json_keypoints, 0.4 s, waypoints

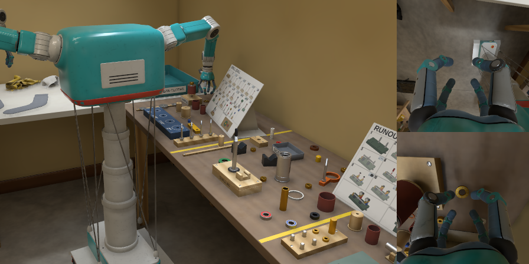R 301 -699 62, 0 1 -100, -75 -66 0, 43, tips 0 -29 124, 28 0 123, 0 28 123, -28 0 123. L 349 393 327, 1 0 -100, 72 -70 1, 50, tips 0 32 123, 32 0 123, 0 -31 123, -32 0 123. Base. Camera -1688 622 771, 78 -50 -38, -53 -85 3
{"right": {"points": [301.4, -699.7, 182.5, 324.9, -677.8, 62.6, 277.4, -719.8, 62.4], "thumb": [0.0, -28.7, 123.7], "index": [28.3, 0.0, 123.2], "middle": [0.0, 28.0, 123.3], "ring": [-28.4, 0.0, 123.0]}, "left": {"points": [347.7, 393.0, 446.8, 374.1, 368.9, 327.0, 324.2, 417.7, 326.5], "thumb": [0.0, 31.9, 123.1], "index": [31.8, 0.0, 123.1], "middle": [0.0, -31.2, 123.3], "ring": [-31.8, 0.0, 123.1]}, "base": [0.0, 0.0, 0.000]}

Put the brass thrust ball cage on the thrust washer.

{"right": {"points": [298.4, -697.2, 129.3, 323.0, -675.0, 9.7, 275.5, -717.0, 8.9], "thumb": [0.0, -29.1, 123.0], "index": [28.6, 0.0, 122.7], "middle": [0.0, 27.9, 123.3], "ring": [-29.2, 0.0, 122.9]}, "left": {"points": [347.7, 393.0, 446.8, 374.1, 368.9, 327.0, 324.1, 417.7, 326.5], "thumb": [0.0, 31.3, 123.5], "index": [31.3, 0.0, 123.3], "middle": [0.0, -31.5, 123.4], "ring": [-31.3, 0.0, 123.3]}, "base": [-0.1, 0.0, 0.000]}
